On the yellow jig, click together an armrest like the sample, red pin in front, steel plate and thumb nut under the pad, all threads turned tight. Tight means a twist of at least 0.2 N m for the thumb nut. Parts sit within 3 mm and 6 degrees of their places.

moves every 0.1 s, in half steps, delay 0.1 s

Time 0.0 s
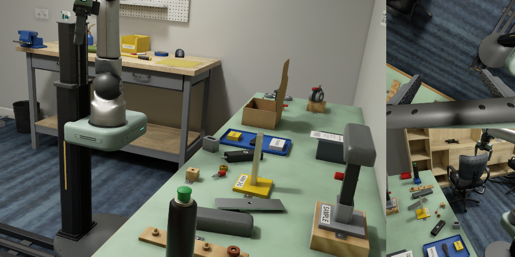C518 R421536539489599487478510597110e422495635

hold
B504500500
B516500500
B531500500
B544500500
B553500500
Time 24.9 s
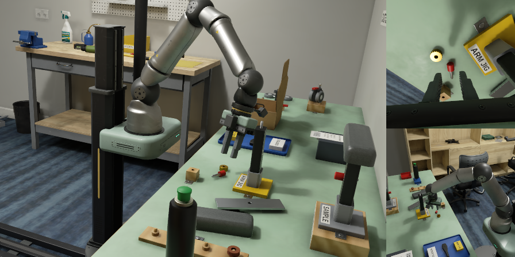C518 R537613531479596483562500421031e509510608

hold
R497516499
R494532495
R490546490
R488554489
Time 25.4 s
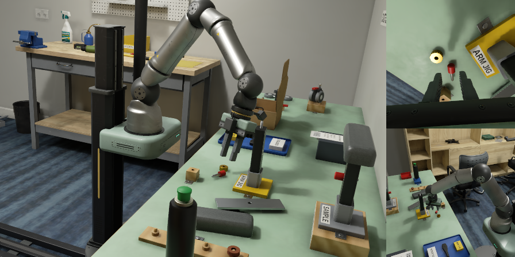C518 R536616531479596483562500421031e511511607

R488548493
R492534496
R495520496
R496514498
hold
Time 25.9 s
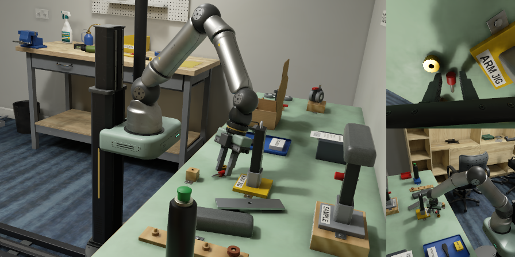C518 R534627529479596483562500421031e515515603

hold
hold
R500500500500500500469
hold
hold
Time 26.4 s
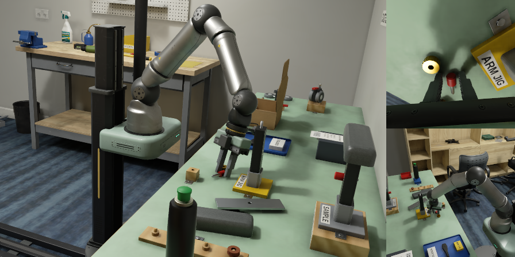C518 R534628529479596483562500421016e515516603

hold
R500486500
R502462499500498500500
R501448497503480501500
R498452494506454501500
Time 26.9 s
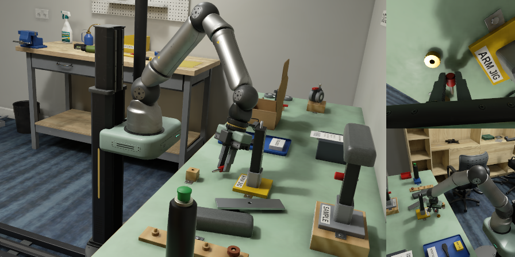C518 R534622529479596483564500423016e513514604

R498460489506434501500
R498468489506420501500
R498474489505412504500
R499474488501412504500
R499474488499412506500
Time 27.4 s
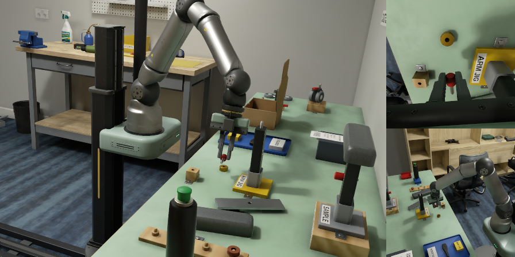C518 R533613526492597477599505484016e500506604

R498472489497412507500
R499472488495412506500
R498472489491412508500
R499472488487414509500
R499474488485414510500
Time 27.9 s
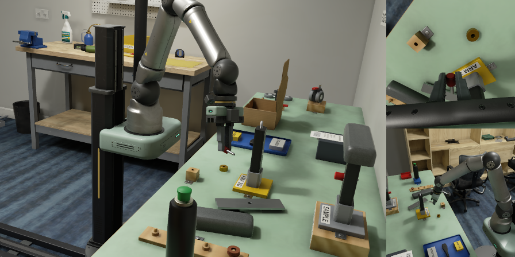C518 R533605523507595471577513562016e487502604

R505478489485426510500
R517486486488444508500
R527496486492466506500
R527504486497486502500
R522504493
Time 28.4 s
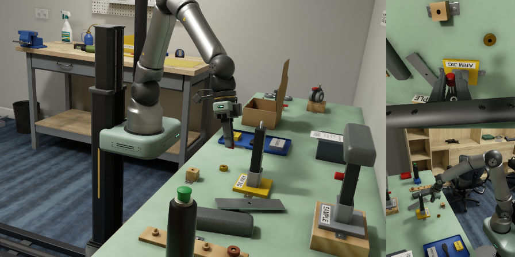C518 R537601519517593467534526590016e482500603

hold
hold
hold
hold
R506500498
R511500495
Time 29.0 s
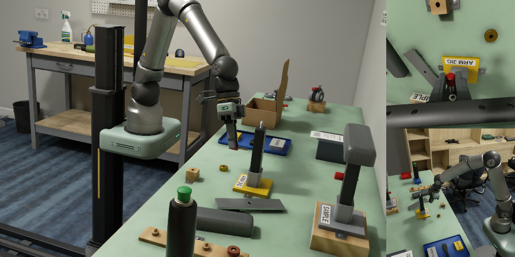C518 R539601519517593467534526591016e484501602

R514500493501500502500
R515500494
R515500494
R515498494
R517500493
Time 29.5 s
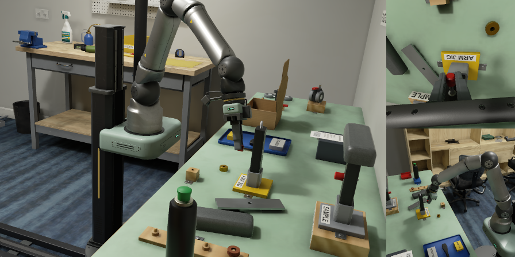C518 R543601517517593468534525591016e486503600

R522500493
R523500491
R522500493
R515500494
R509500496
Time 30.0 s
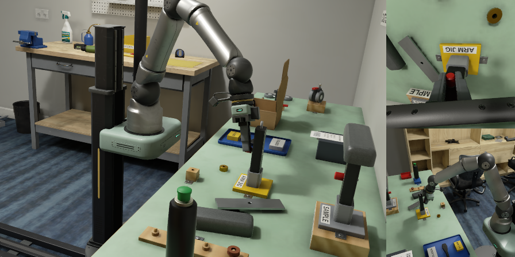C518 R549601515517593468534525591016e490504598

R505500497
hold
hold
R500500500
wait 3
R500500500500500500517
hold
hold
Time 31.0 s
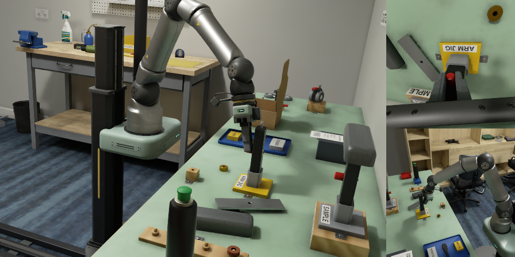C518 R549601515517593468534525591021e490505597

hold
R494496502
R477484513
R462484509503494498500
R457504486510480493500
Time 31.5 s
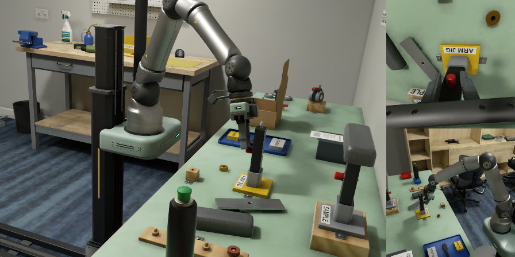C518 R546599516517593468533525591033e488504599

R461528457517470489500
R470540435521464485500
R486542422520464484535
R496540413516468484500
R508532412511472485500
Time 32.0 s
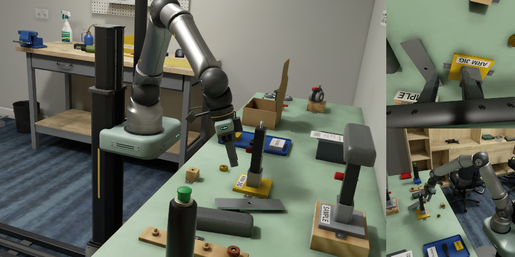C518 R538608501534593491507507600057e480510581

R515524415508478487500
R516518428506486491500
R514512449504492492500
R509508470502494496500
hold
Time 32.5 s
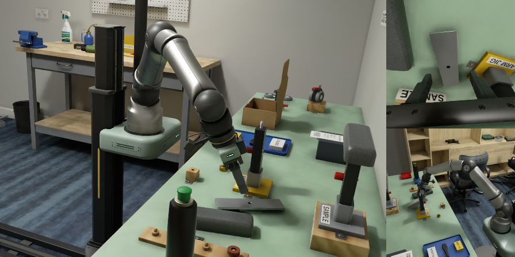C518 R541613482544590504491500600068e479530558

hold
hold
hold
R507512500
R516528502
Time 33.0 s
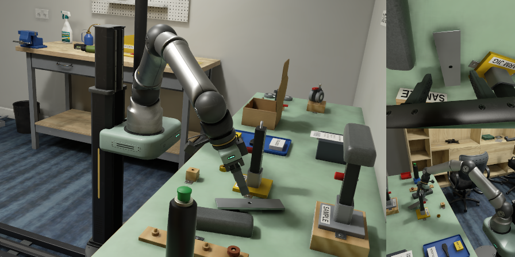C518 R542613481543590504490500600068e480532556

R523542501
R523548501
R521542503
R516532502
R510520500
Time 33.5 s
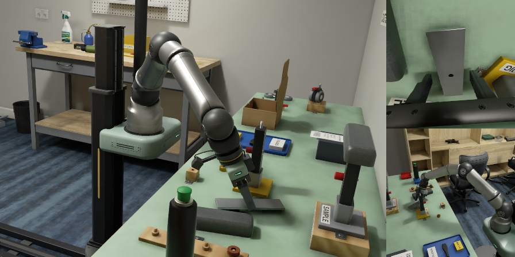C518 R548624482543590505490500600068e483537554

R506512501
R503506501
hold
hold
hold
R500498500499500498465
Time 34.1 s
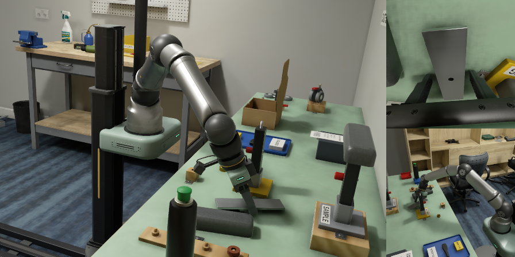C518 R549627482543590504490500600068e484539553

hold
hold
hold
hold
hold
hold
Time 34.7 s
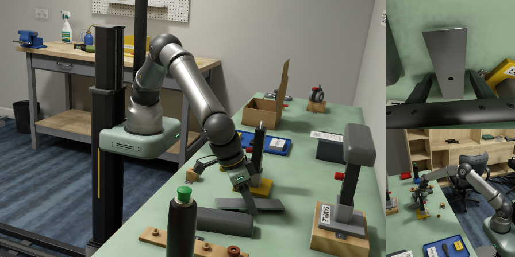C518 R549627482544590504490500600056e484538553

hold
R500486500501502502500
R500458500501504502500
R499426503503518505500
R498404504506542513500
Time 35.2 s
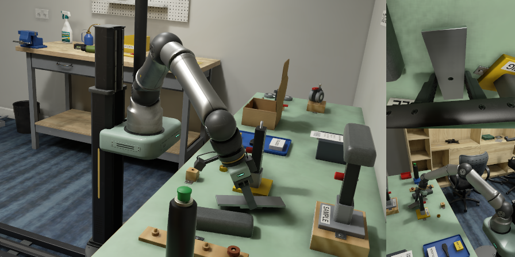C518 R549623482543590504492500600047e484537554

R500390507510562518500
R501386509508574519500
R501386509507580517500
R500386510503582515500
R499392513499584513500
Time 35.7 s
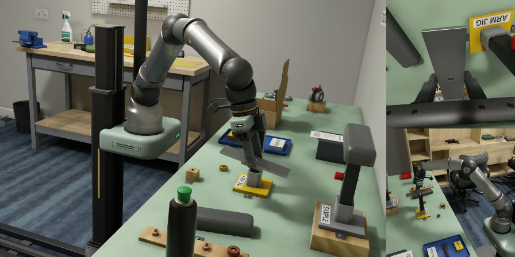C518 R549593484527596489550496587047e493522570

R502402521497586509500
R506422530492586506500
R510446544487586502500
R516472562483586500500
R520492576479586497500
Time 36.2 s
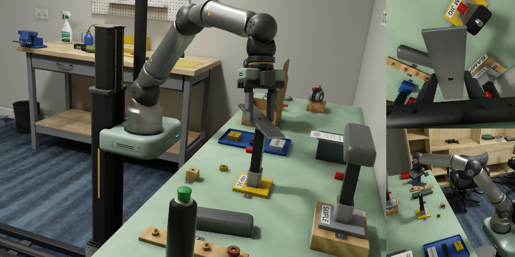C518 R550570491503595471597504523047e502515587

R521510577481572496500
R518522570485550496500
R513524551492528498500
R510518532
R506510515500502500500
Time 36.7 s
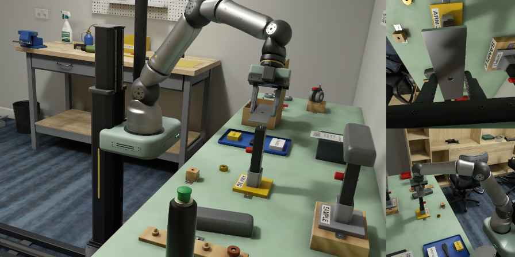C518 R555572510485590459594500466047e508510605

R502504506
hold
R500500500
hold
R500502500
R500506500
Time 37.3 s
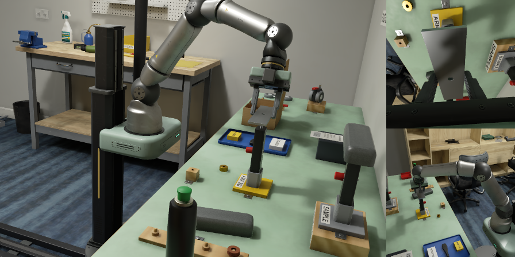C518 R555574512485590459594500465047e508510606

R501510502
R501510502
R500508500498500501500
R500510500
R500510500
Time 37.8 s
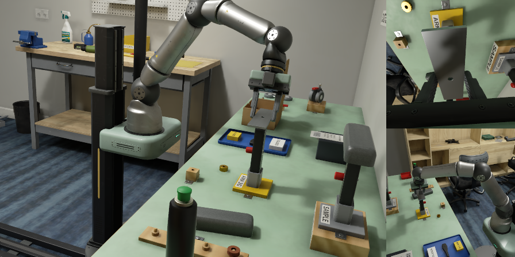C518 R555576512485590459594500465047e509510606

R500510500
R498510501
R500510500
R500508500
R500510500
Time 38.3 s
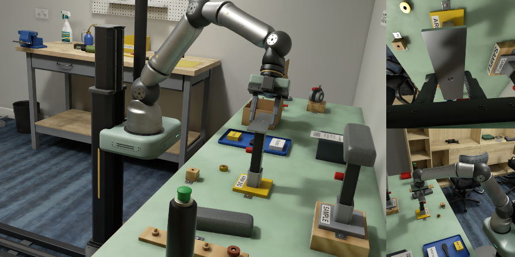C518 R555579512484590459594500465047e509511606

R501510502
R501510502
R500510500
R500510500
R500506500
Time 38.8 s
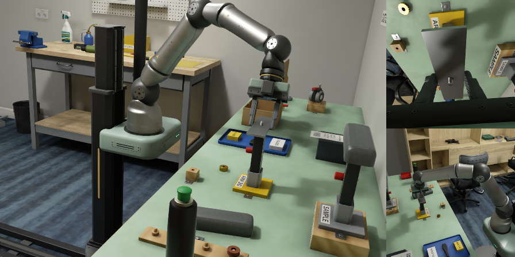C518 R555582512484590459594500465047e510511606

R500504500
hold
hold
R500500500
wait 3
R500500500500500500515
hold
hold
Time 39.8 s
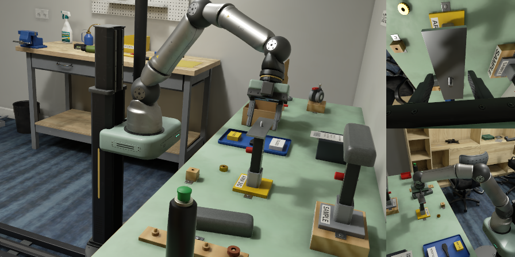C518 R555583512484590459594500465062e510511606

hold
R502492503
R502472511
R494454526504492502500
R474450547512478507500
R456460559518466509500
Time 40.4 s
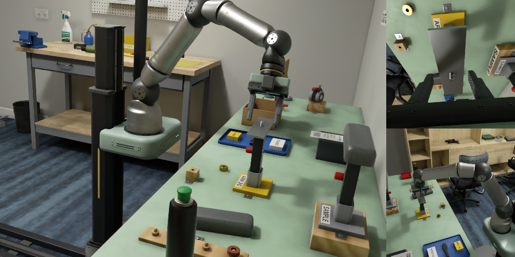C518 R555577515485590459595501468062e508509608

R448480562523458509500
R452506557524454510483
R461530549524452510500
R468552539524450508500
R474576530525448505500
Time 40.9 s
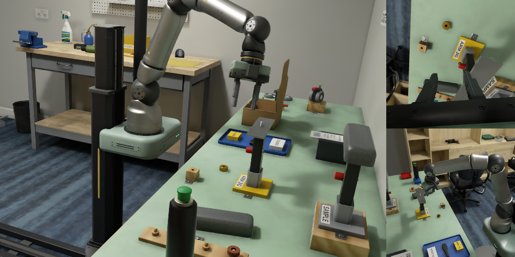C518 R543575531490596473599513509045e491500613

R480594524524446503500
R485602520523446501500
R486602519522446500500
R489594515518450498500
R489576512515460497500
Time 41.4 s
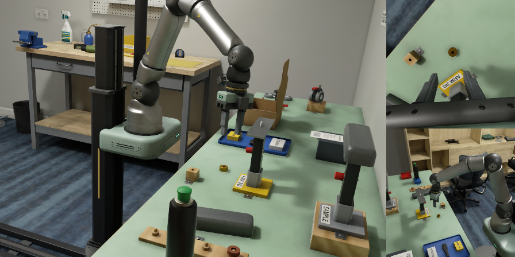C518 R537600537497600492580507559045e491502608

R492550510511474498500
R496528505506484498500
R498510501
R500502500
hold
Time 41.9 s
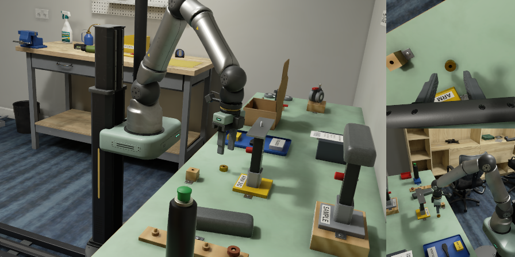C518 R536613539500600500565500576045e493504602

hold
R500514500
R499532498
R499548498
R500554500
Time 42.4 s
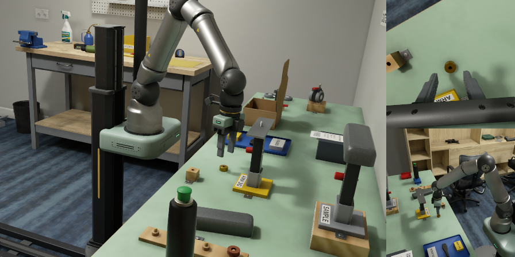C518 R536616539500600500565500576045e495505601

R500548500
R499534498
R500522500
R500514500
hold
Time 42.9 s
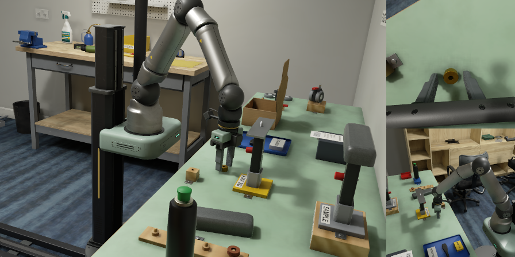C518 R536627539500600500565500576045e499509596

R500502500
hold
hold
R500498500500500500460
R500498500500500500460
R500500500500500500463
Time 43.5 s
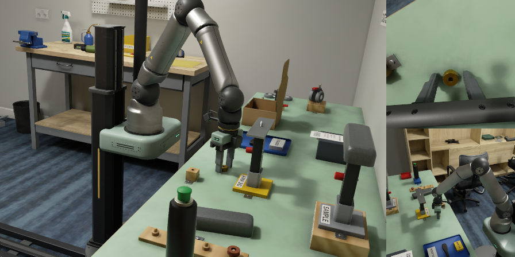C518 R536628539500600500565500576037e499509596

hold
R500496500
R500472500500496500500
R502442496499490498500
R508416490500466500500
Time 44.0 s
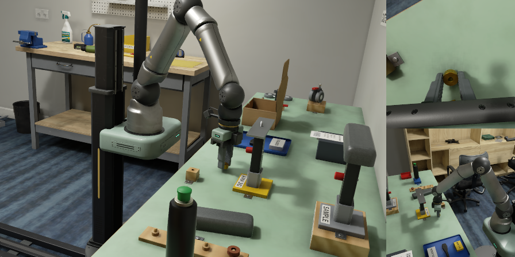C518 R536624539500600500563500578025e498508597

R514400481500440500500
R518392476500422500500
R519390475500414500500
R520392472500412500500
R521392471500410500500
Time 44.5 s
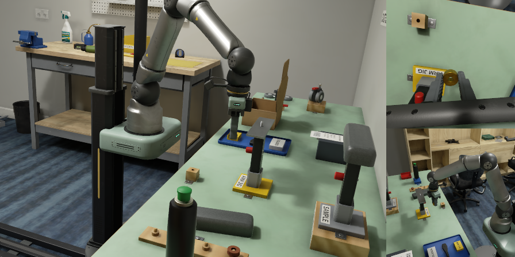C518 R540595533501600500503500600025e490503601

R523396470500412500500
R527404465500420500500
R537432448500444500500
R550466435500468500500
R546500440
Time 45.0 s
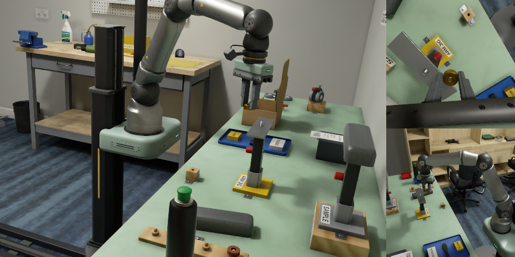C518 R548570522500600500439500579025e491506594

R534518455
R523520470
R513516484
R505508494
R502502499500498500500
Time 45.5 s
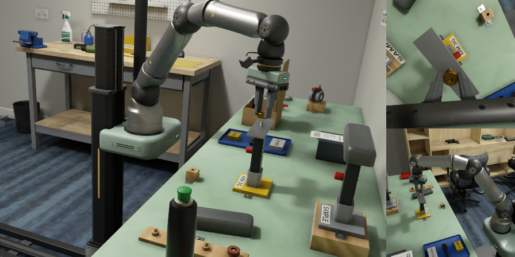C518 R555574513500600500437500577025e499515584

R500500500
hold
hold
R500504500
R500508500
R500510500
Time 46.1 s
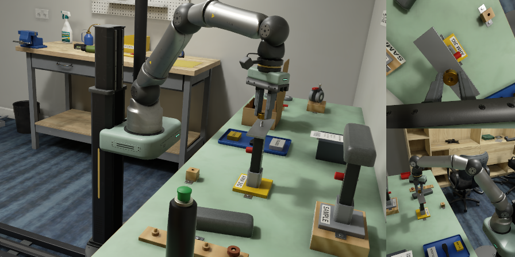C518 R555574513500600500436500577025e499515583

R500510500
R500510500
R500510500
R500508500
R500508500
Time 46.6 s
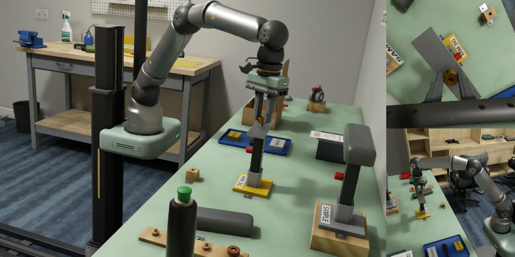C518 R555577513500600501436500577025e499516583

R500510500
R500510500
hold
R500504500
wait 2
R500504500500548500500
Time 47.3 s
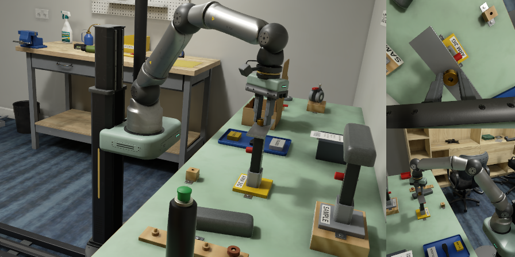C518 R555579513500600500436500577025e499516583

R500504500500598500500
R500504500500614500500
R500504500500614500500
R500504500500616500500
R500504500500616500500
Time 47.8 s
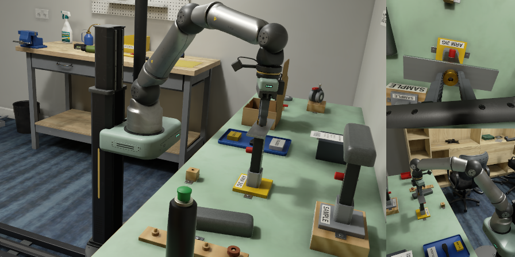C518 R555579513501600500521500598025e502516586

R500504500500616500500
R500504500500616500500
R500504500500616500500
R502504499502614499500
R502504499502616499500
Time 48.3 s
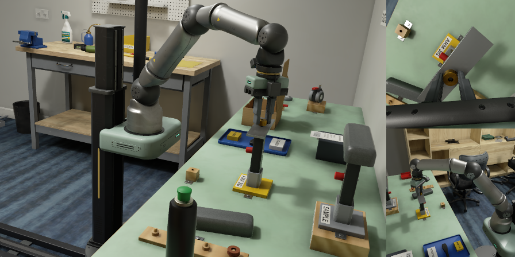C518 R555579513500600500597500526025e506516589

R502504499500616500500e526510514
R502504499500614500500
R502504499500614500500
R502504499500616500500
R502504499500616500500
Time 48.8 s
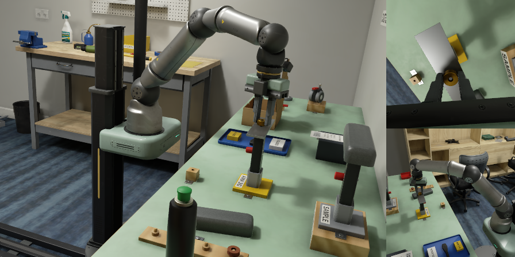C518 R555579513500600500568500427025e512518592

R502504499500616500500
R502504499500616500500
R502504499500616500500
R502504499499614498500
R499504498499614498500
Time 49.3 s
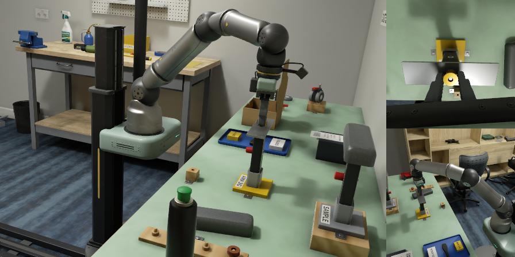C518 R555579513500600500465500406025e518521595

R499504498500608500500
R500504500500568500500
hold
hold
hold
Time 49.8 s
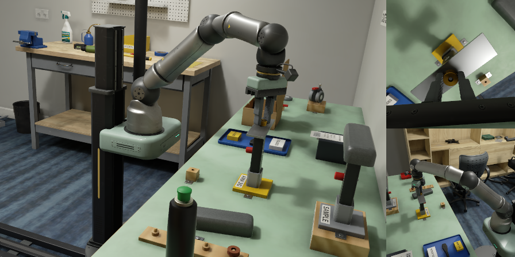C518 R555579513500600500417500444025e521523597

R500500500
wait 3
R500500500500500500510
R500500500500500500509
hold
hold
R500500500500482500500
R500500500500438500500
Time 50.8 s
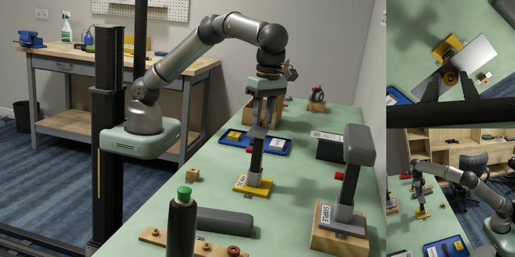C518 R555579513500600500417500444034e521523597

R500498500500402500500
R500498500500388500500
R500500500500386500500
R500500500500386500500
R500500500500386500500
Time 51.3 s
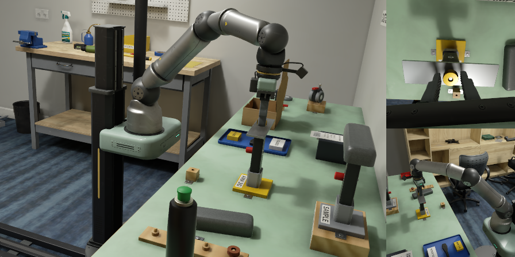C518 R556579513500600500489500401034e516520594

R500500500500386500500
R500500500500386500500
R500500500500386500500
R500500500500386500500
R500498500500386500500
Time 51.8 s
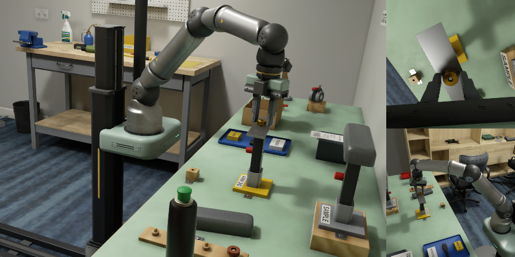C518 R555579513500600500584500445034e510518591

R500500500500386500500
R500502500500386500500
R500500500500386500500
R500500500500386500500
R500500500500386500500
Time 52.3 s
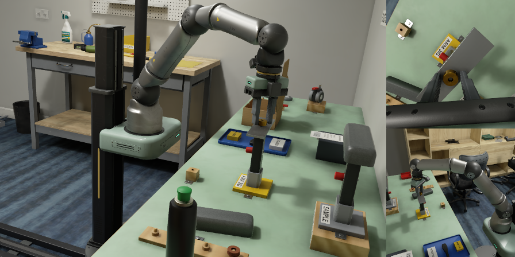C518 R555579513500600500587500549034e505516588

R500500500500386500500
R500500500500386500500
R500500500500386500500
R500500500500386500500
R500500500500388500500
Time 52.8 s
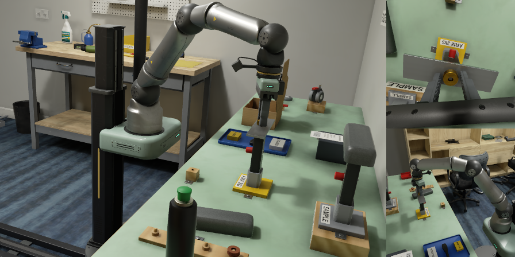C518 R555579513500600500496500600034e501516585

R500500500499386498500
R500500500499386498500e491498494
R500500500498386501500
R503502501498386501500
R499500498500388500500
